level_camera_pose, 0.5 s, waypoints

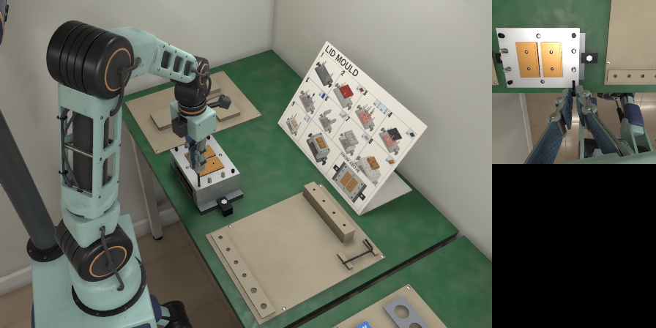R -111 894 835, 0 100 -1, 70 0 -71, 8. Base. Camera 1059, 1 73 68, 100 -1 0
R472723459500600499570500429008 B500500500

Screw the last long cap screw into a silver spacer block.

R472727459500600499570500429000
